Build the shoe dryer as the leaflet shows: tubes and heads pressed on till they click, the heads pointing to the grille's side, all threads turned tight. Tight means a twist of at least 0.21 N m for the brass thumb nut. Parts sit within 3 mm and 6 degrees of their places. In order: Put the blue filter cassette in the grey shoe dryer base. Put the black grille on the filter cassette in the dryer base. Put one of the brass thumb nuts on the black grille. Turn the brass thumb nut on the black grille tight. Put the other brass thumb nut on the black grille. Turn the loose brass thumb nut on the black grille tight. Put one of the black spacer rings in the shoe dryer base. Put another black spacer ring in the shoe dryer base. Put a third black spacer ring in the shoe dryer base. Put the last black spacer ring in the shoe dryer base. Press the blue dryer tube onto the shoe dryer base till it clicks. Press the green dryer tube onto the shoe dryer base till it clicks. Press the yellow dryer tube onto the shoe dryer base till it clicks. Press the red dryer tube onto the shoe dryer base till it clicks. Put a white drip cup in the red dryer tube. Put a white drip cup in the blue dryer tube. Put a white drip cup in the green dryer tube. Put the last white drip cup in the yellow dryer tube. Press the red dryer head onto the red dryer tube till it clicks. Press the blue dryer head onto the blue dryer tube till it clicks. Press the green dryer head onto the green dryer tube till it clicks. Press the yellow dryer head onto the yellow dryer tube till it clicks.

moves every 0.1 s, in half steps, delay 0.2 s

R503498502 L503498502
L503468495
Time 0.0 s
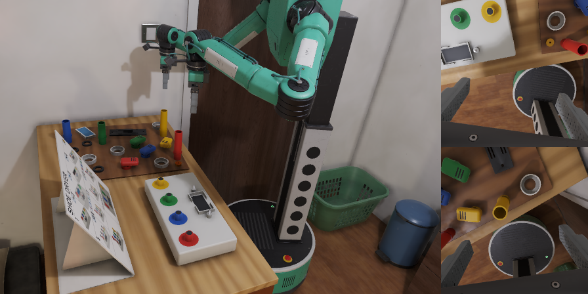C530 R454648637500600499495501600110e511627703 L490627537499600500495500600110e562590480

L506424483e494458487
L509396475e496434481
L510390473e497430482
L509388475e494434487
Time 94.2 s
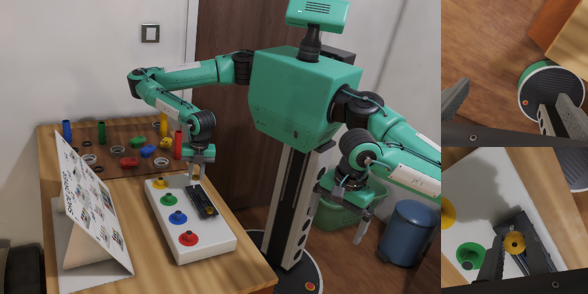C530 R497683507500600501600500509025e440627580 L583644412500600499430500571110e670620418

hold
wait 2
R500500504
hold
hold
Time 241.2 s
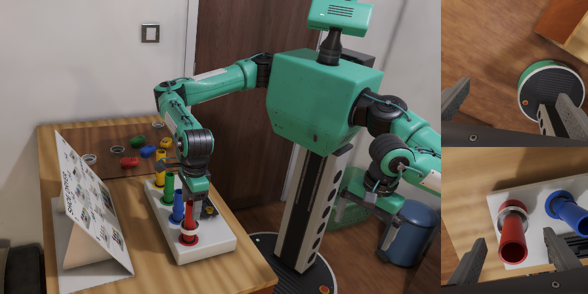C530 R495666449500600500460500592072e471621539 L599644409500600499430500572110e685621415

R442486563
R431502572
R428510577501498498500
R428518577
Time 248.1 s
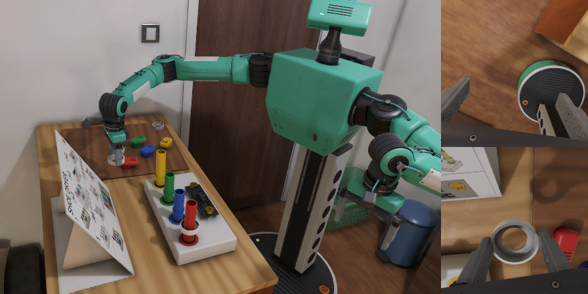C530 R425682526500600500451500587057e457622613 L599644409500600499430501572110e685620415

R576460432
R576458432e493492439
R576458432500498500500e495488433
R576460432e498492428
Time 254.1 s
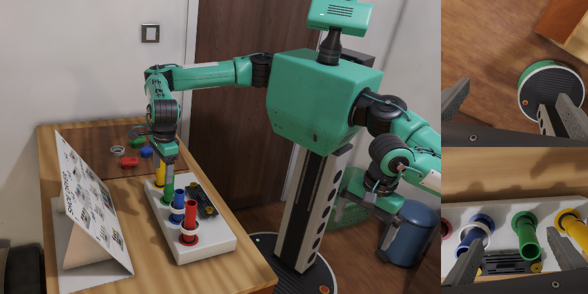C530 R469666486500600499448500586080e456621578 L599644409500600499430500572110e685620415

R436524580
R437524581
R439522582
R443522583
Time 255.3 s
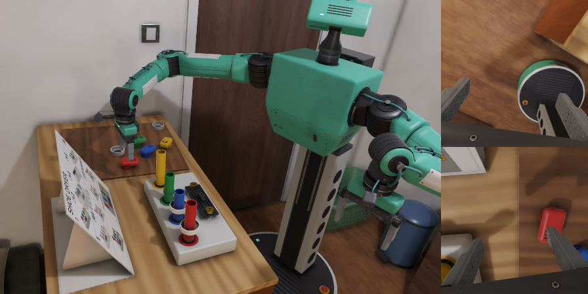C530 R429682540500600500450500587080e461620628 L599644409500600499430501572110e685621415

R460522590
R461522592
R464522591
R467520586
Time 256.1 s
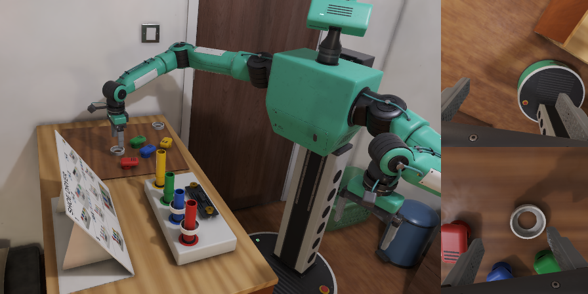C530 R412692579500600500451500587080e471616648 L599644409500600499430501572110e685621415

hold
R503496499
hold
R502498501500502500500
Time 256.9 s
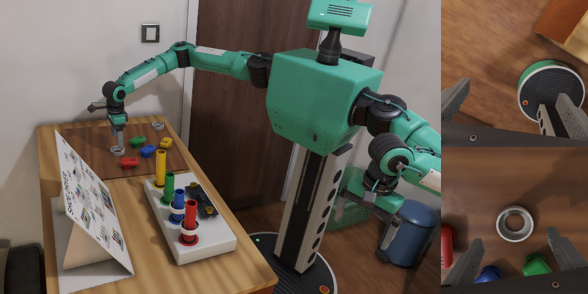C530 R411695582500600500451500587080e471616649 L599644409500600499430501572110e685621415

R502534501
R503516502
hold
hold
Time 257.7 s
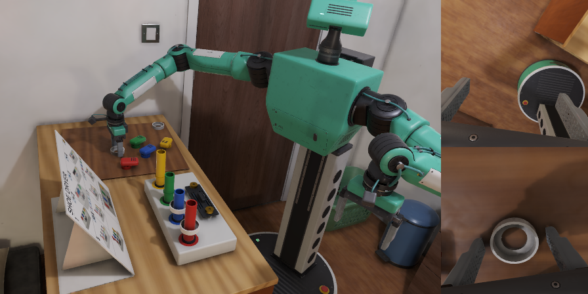C530 R410707582500600500451500587067e470619646 L599644409500600499430501572110e685620415

hold
R502498501500500500495
hold
hold
hold
R503498499
hold
R503498499
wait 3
R511472490
R520446475
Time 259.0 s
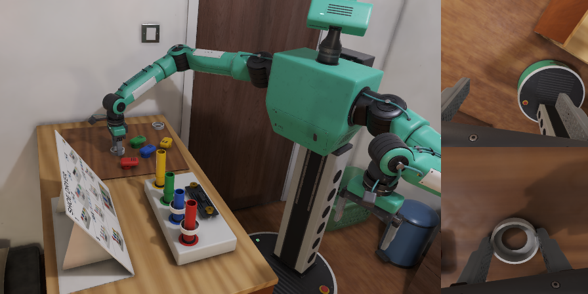C530 R411707582500600500451500587056e470619646 L599644409500600499430501572110e685620415

R533434455500498500500
R545436439
R554438430
R556440426500500500500
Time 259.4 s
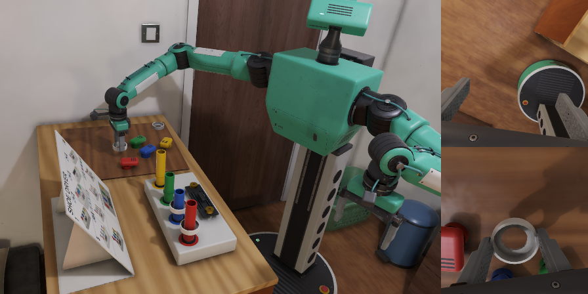C530 R415698577500600500451500587056e470617647 L599644409500600499430501572110e685620415

R556442426
R557444425500498500500e478498463
R557442425
R557442425
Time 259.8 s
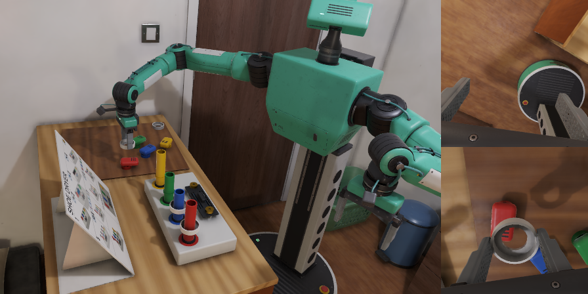C530 R428684558500600500450500587056e468617643 L599644409500600499430501572110e685620415

R556444426500500500500
R556442426
R556444426500498500500
R557444425e475496427
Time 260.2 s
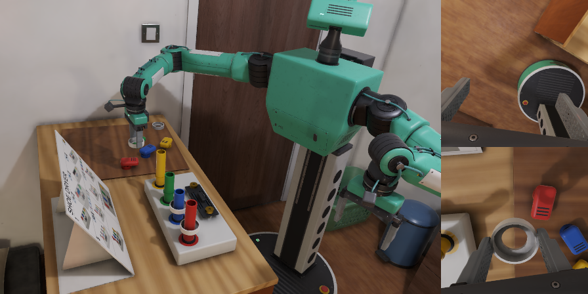C530 R440671541500600500450500587056e463617634 L599644409500600499430501572110e685620415

R557446425e476490426
R557450425
R559466421
R561482418500498500500
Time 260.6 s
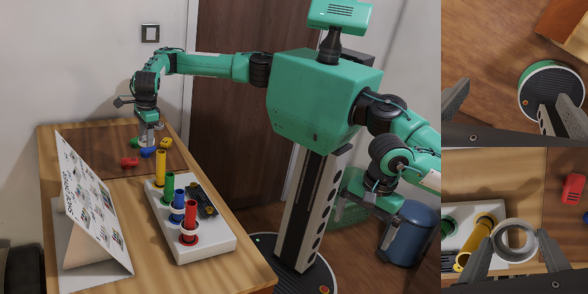C530 R452660525500600500449500586056e457616619 L599644409500600499430501572110e685620415

R565494416
R564500417e495504402
R556516426e500510417
R545530439e504516429
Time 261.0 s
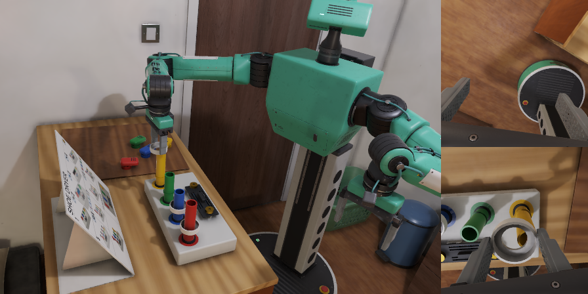C530 R466656506500600501448500586056e454617599 L599644409500600499430501572110e685620415

R535540456497498501500
R526538469
R513522487
R504506498500500500500
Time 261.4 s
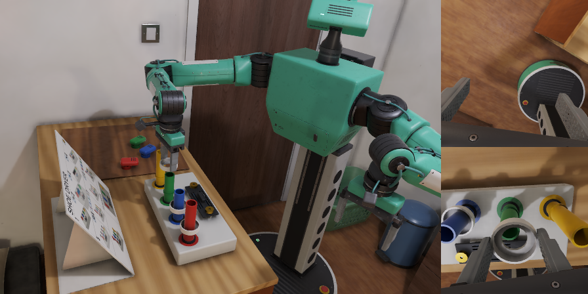C530 R475663493500600500448500585056e455619584 L599644409500600499430501572110e685620415

R501498503
hold
hold
hold
R500498504
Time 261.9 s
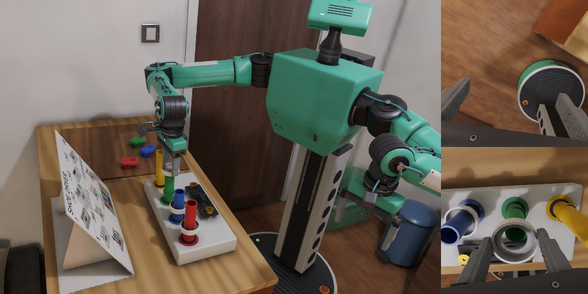C530 R476665492500600500448500585056e455621582 L599644409500600499430501572110e686620415

hold
R500498504
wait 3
R498504503
R497510505
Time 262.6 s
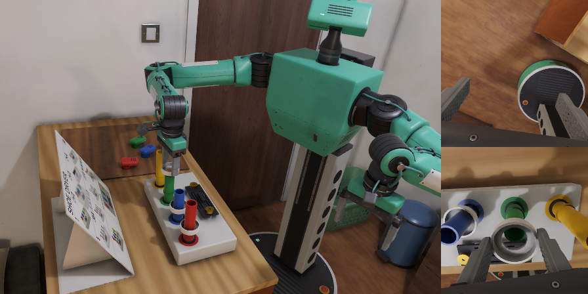C530 R476665492500600500448500585056e455621582 L599644409500600499430501572110e685620415

R498514503
R501512503
R501512503
R501512503
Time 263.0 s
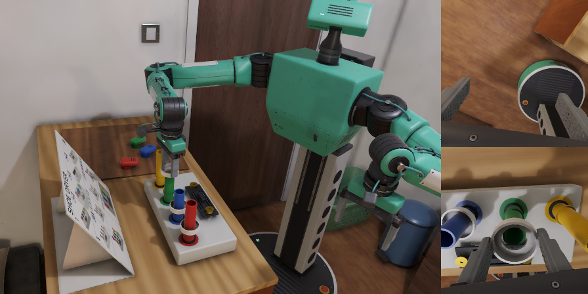C530 R475667492500600500448500585056e455622583 L599644409500600499430501572110e685620415

R501508503
hold
hold
R501524503
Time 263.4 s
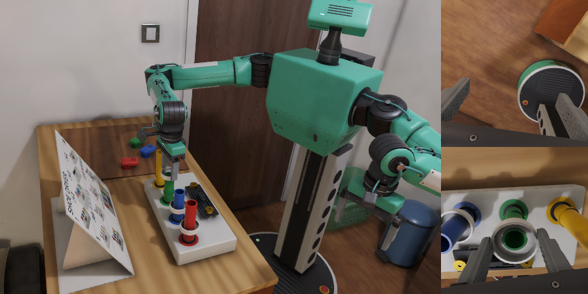C530 R475670492500600500448500585056e455623583 L599644409500600499430501572110e685620415

R501552503
R501564503
R501558503
R501540503
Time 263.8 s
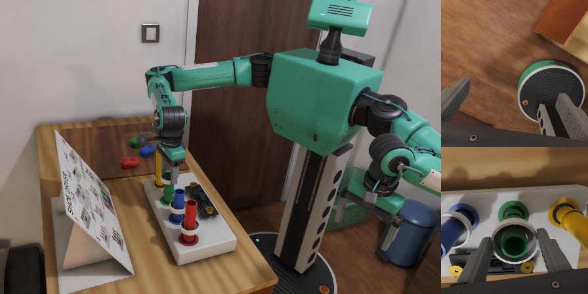C530 R475676492500600500448500585056e456626583 L599644409500600499430500572110e685620415

R501518503
R502504501
hold
hold
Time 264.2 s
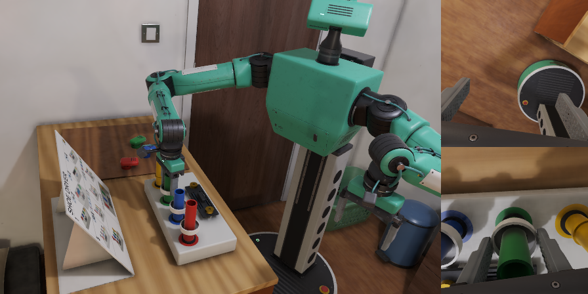C530 R475685492500600500448500585056e457630583 L599644409500600499430501572110e685620415

hold
R501500503500500500516
Re498494499
hold
hold
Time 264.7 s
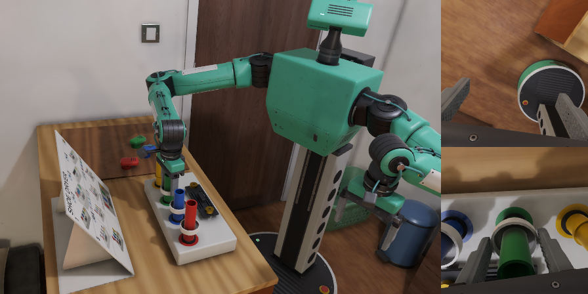C530 R475685492500600500448500585069e457630583 L599644409500600499430501572110e685620415

hold
hold
R500468504
R500436504
R499412506
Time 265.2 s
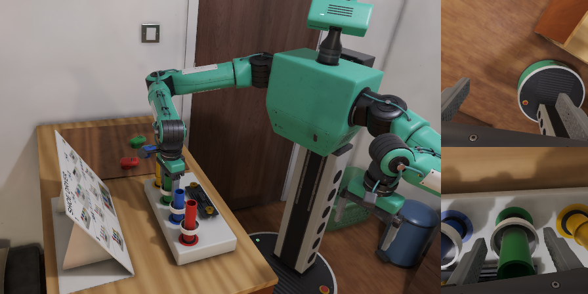C530 R475685492500600500448500585072e457629583 L599644409500600499430501572110e685620415

R497404512
R495412527
R491430544500502500508e493464533
R486458567
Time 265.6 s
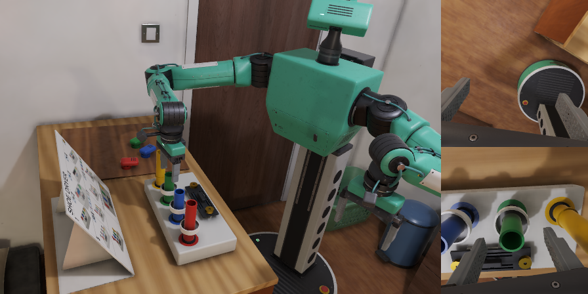C530 R475671493500600500448500585072e455623584 L599644409500600499430501572110e685620415

R484480586
R481494599
R481498606500502500500
R480504608
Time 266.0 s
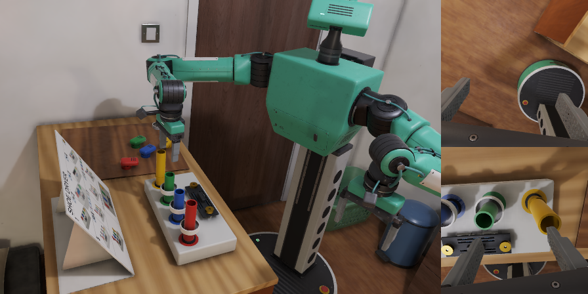C530 R473658507500600500448500586080e454617597 L599644409500600499430500572110e686620415

R481510606501502498500
R481518606
R482524604
R481526602500502500500
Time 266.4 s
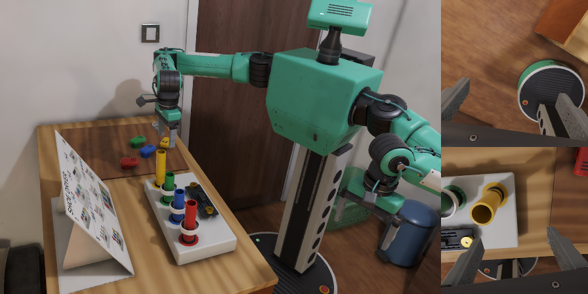C530 R468659529500600499449501586080e458616622 L599644409500600499430500572110e686620415

R481526602
R482526604503502499500
R483528603
R481528602500502500500
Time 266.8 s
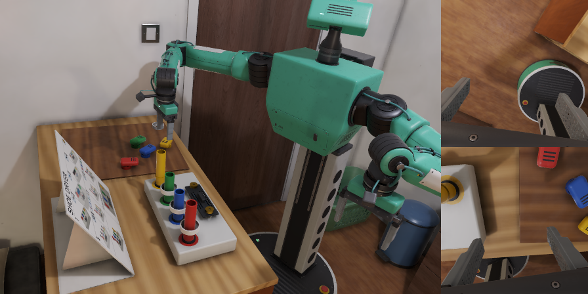C530 R463665552500600499450501587080e469613645 L599644409500600499430501572110e685620415

R481526602
R483526603500502500500e568466569
R483526603e567472559
R481526602500502500500
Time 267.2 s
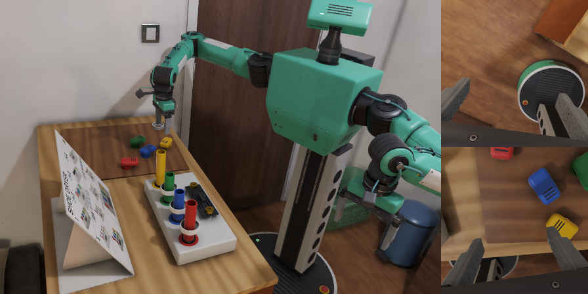C530 R459671575500600500451500587080e483605664 L599644409500600499430501572110e685620415

R481526602500504500500
R482528600
R482526600501502498500
R481526602
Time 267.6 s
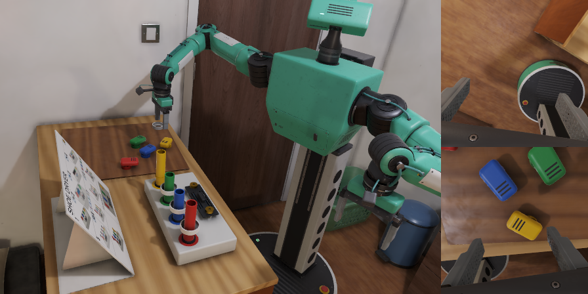C530 R454677597500600500453500588080e498598676 L599644409500600499430501572110e685620415

R481526602500502500500e544482520
R481526602e540488518
R481526602e534490514
R481526599500502500500e527488510
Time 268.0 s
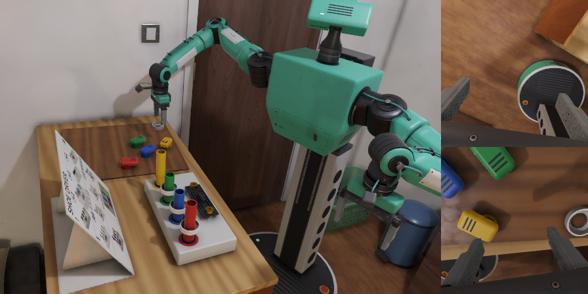C530 R450684619500600500454500589080e509593681 L599644409500600499430501572110e685621415

R483524591e519494507
R487522577500502500500
R491518556
R496510528
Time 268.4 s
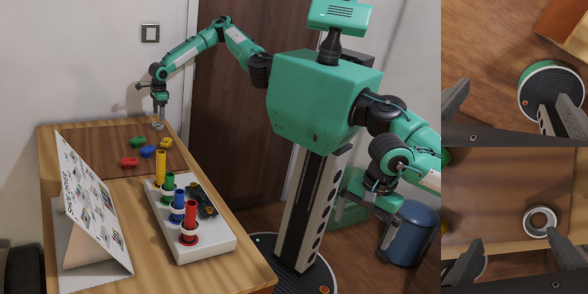C530 R446690641501600500455500589080e515591684 L599644409500600499430501572110e685621414

R499502509
R502498501
hold
hold
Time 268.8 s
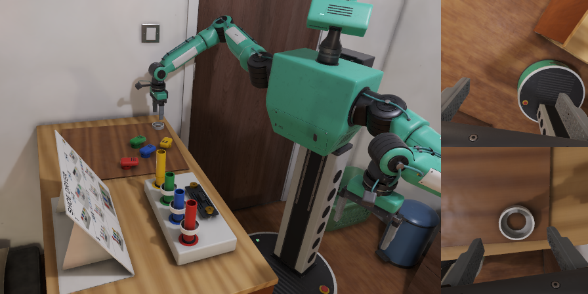C530 R444692649500600500456500590080e516591684 L599644409500600499430501572110e685621414

hold
R504498498
hold
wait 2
R501532506
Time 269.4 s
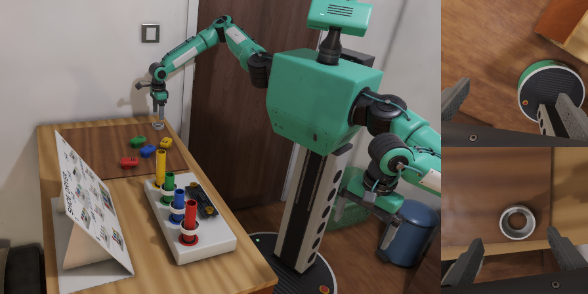C530 R444692648500600500456500590080e516591684 L599644409500600499430501572110e685621414

R500562507
R499560506
R501542503
R503524502
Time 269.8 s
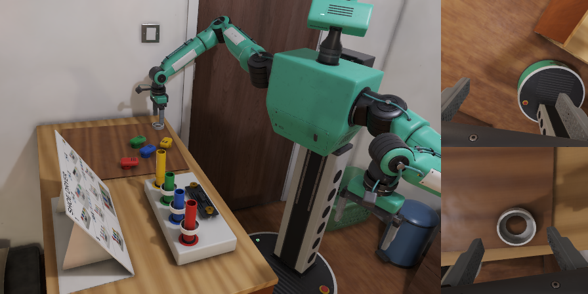C530 R445697649500600500456500590080e513592683 L599644409500600499430501572110e685621414

R504508500
hold
hold
R500498500500500500473
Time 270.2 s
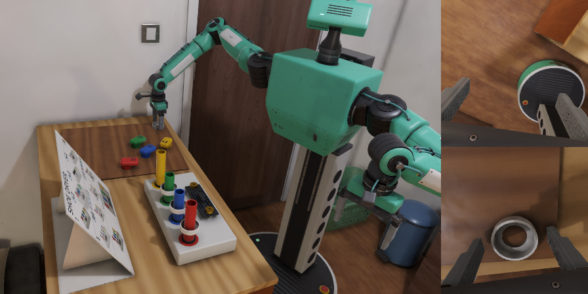C530 R444706650500600500456500590080e510593682 L599644409500600499430501572110e685621414

hold
hold
hold
R502498501500500500494
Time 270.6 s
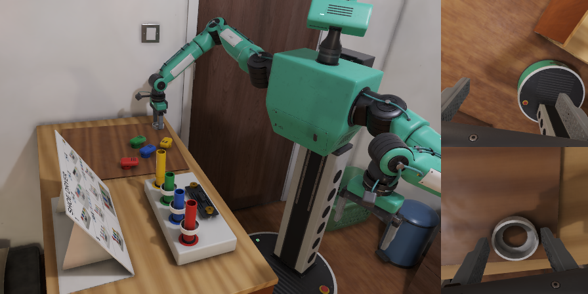C530 R444706649500600500456500590057e510593682 L599644409500600499430501572110e685621414

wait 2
R505476489e515498507
R506454471e516498508
R512448446
R516452422
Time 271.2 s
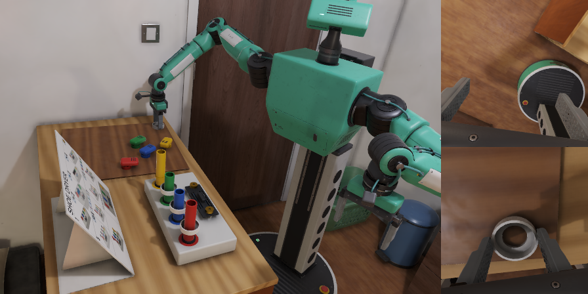C530 R444704648500600500455500590056e511593682 L598644409500600499430501572110e685621414

R517456409
R516458406500502500500
R516458406
R517458409499500502500e472518487
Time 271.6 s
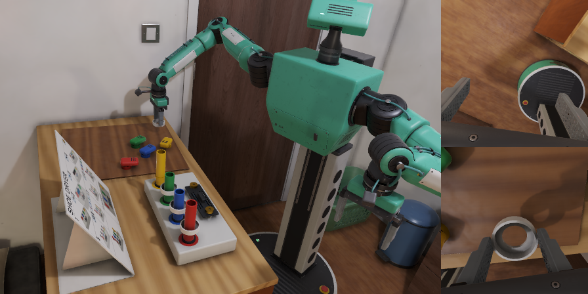C530 R447693633500600500456500590056e511593682 L599644409500600499430501572110e685621415

R518460407e466524483
R516460406500500500500e456524477
R516460404e450526474
R516462404500500500500
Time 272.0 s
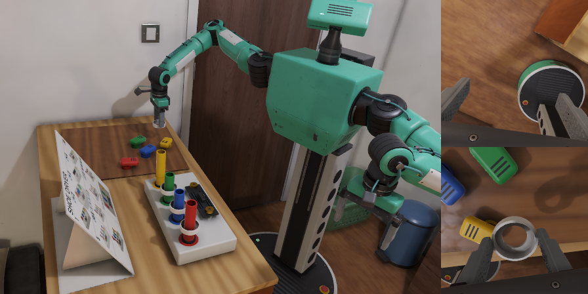C530 R450685612500600500456500590056e505596679 L599644409500600499430501572110e685621415

R516462406
R517462405499502502500
R517464405
R517466405
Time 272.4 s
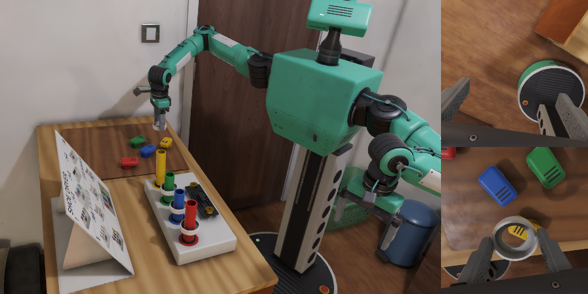C530 R453676591500600500456500590056e493602672 L598644409500600499430501572110e685621414

R516466404500500500500
R516466404
R517466405e435524415
R518466403e439518410
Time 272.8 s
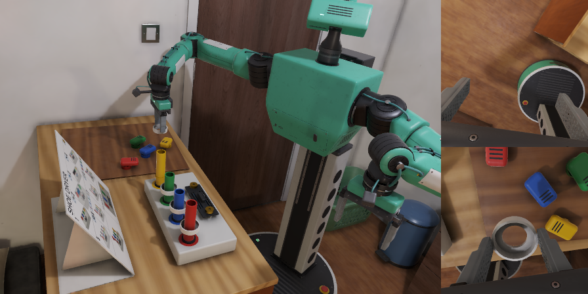C530 R457669569500600500457500590056e479608659 L599644409500600499430501572110e685621414

R517466405e444512406
R516466404499502502500
R517464402
R517468402
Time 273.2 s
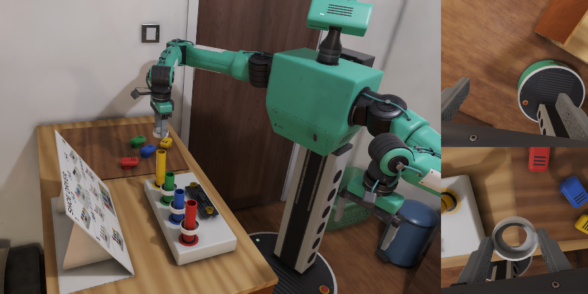C530 R461662548501600500457500590056e466612640 L599644409500600499430501572110e685621415

R517476405
R516486411
R512500428
R510510450
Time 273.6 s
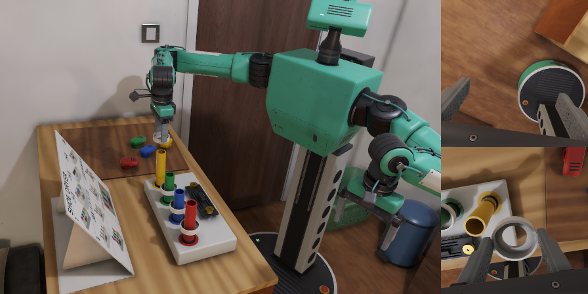C530 R464655526500600500458500591056e457614617 L599644409500600499430501572110e685621415

R506510475
hold
hold
hold
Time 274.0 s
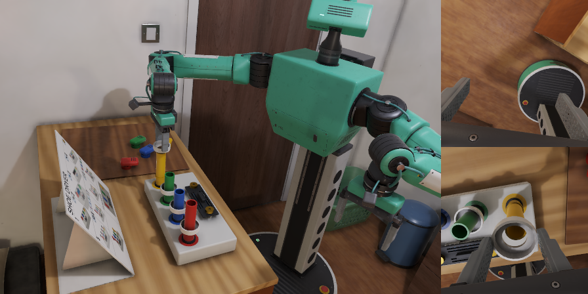C530 R466656513500600500458500591056e455616605 L599644409500600499430501572110e685621415

R502498501
hold
R501500503
R499506506
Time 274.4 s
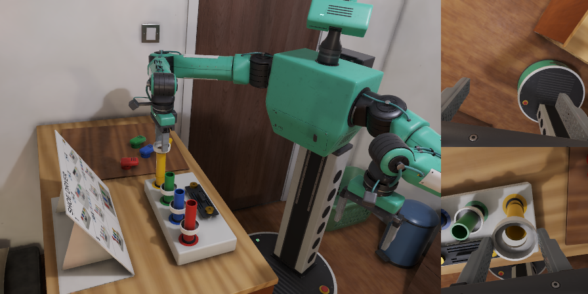C530 R466656513500600500458500591056e455616605 L599644409500600499430501572110e685621415

R499510506
R500512504
R501512503
R502512501
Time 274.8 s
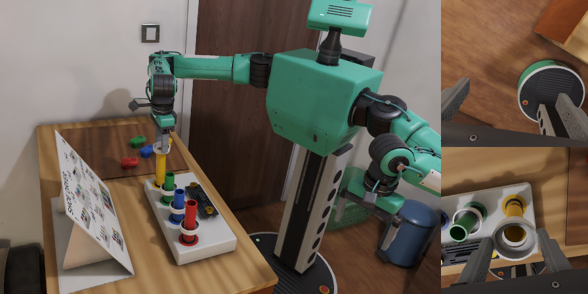C530 R466658514500600500458500591056e455617605 L599644409500600499430501572110e685621415

R502510501
R501504503
hold
hold
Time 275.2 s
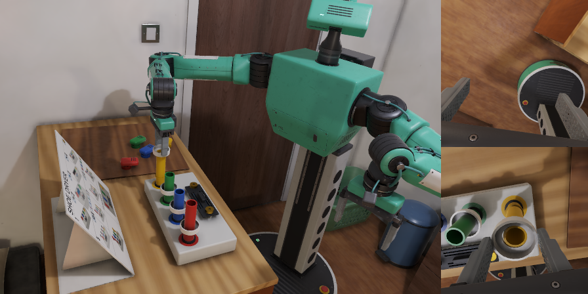C530 R466661514500600500458500591056e455618606 L599644409500600499430501572110e685621415

hold
hold
hold
R501498503
R500498504
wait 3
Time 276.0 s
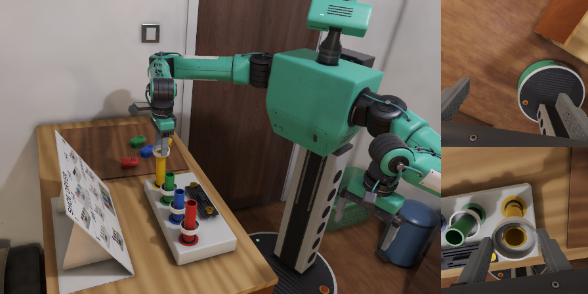C530 R465661514500600500458500591056e455618606 L599644409500600499430501572110e685621415

R502540501
R502582501e504528500
R502598501e506534499
R501590503e506532499
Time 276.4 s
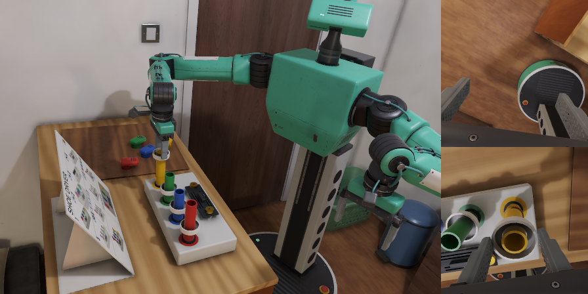C530 R466667514500600500458500591056e455619606 L599644409500600499430500572110e685621415

R502558504
R501522503
R502504501
hold
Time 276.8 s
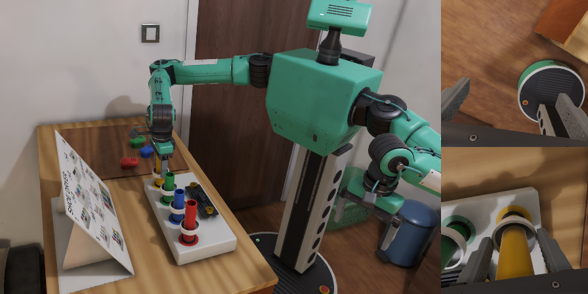C530 R465683514500600500458500591056e456625607 L599644409500600499430501572110e685621415

hold
hold
R501498503500500500516
hold
hold
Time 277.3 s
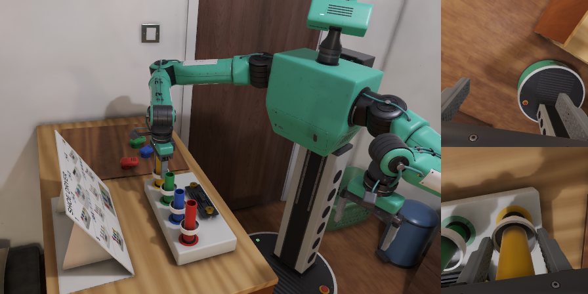C530 R465683514500600500458500591058e456626607 L599644409500600499430501572110e685621415

hold
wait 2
R501472503
R501440503
R498416503
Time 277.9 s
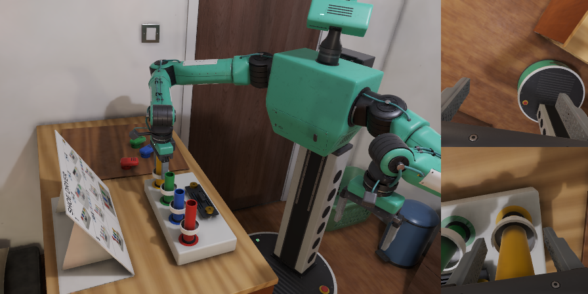C530 R465683514500600500458500591072e456626607 L599644409500600499430501572110e685621415

R497410505
R491418511500502500500
R483436520500504500495
R467462538500506500500e503474533
